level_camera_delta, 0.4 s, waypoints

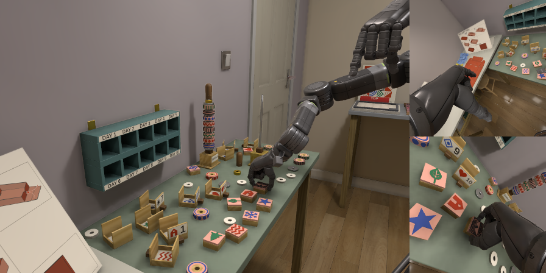R 198 478 970, 9 98 17, -86 0 51, 25, tips 15 19 124, 15 74 125, 6 44 73, -10 40 65, -21 39 59. L 350 49 631, 0 100 0, 92 0 40, 72, tips 15 12 123, 15 -105 124, 6 -43 74, -10 -40 66, -21 -39 59. Base. Camera 499, 0 29 96, 100 1 0

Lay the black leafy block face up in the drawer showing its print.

R509459500500503500484t501514497i501485497m500500496r500500496l501501496 L500500500500500500499t500500500i500500500m500500500r500500500l500500500
